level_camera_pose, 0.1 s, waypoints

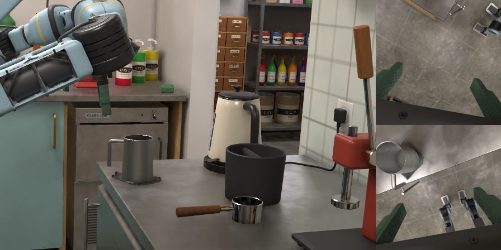R -187 269 1494, 14 99 3, 19 0 -98, 108. L -292 277 1837, -1 100 0, -81 -1 -59, 109. Camera 486, 1 20 98, 100 -5 0
R453567624514599503519500402108 L427569709499600500419499441109

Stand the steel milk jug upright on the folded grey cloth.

done
